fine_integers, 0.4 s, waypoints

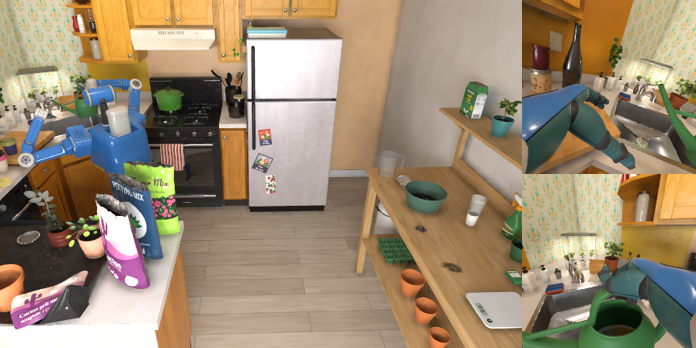R 535 -80 309, 58 41 -71, 71 -68 19, 0, tips 49 76 96, 20 42 81, 4 41 51. L 455 229 236, 44 -73 -53, -87 -48 -6, 96, tips 15 12 123, 21 -106 124, 4 -106 125. Base. Camera -2325 1275 1150, 54 -69 -48, -79 -61 0
53522,-8038,30853,-25204,-11902,-11397,0,4850,7646,9559,2005,4190,8075,443,4141,5112,45546,22911,23566,20534,-12596,11910,9600,1514,1194,12311,2122,-10562,12426,408,-10615,12531,0,0,0

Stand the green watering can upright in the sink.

53421,-8090,30995,-25210,-11896,-11367,0,4071,7880,9638,2171,4052,6870,550,4396,4979,45486,22882,23598,20545,-12615,11909,9600,1513,1193,12311,2123,-10561,12426,408,-10614,12531,108,-177,-101
